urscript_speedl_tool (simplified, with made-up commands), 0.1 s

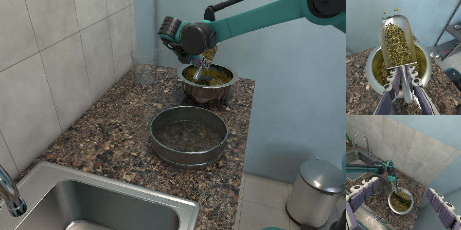R 314 22 933, -86 51 -2, -8 -9 99, 116. L 117 426 948, 46 69 56, 83 -13 -54, 16. Camera 599, 1 57 82, 100 -1 0

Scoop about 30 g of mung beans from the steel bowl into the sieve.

right: speedl(in_tool([0.000, 0.000, 0.000, 0.00, 0.00, 0.00]), a=5)
right: rq_move(0)
left: speedl(in_tool([0.000, 0.000, 0.000, 0.00, 0.00, 0.00]), a=5)
left: rq_move(255)
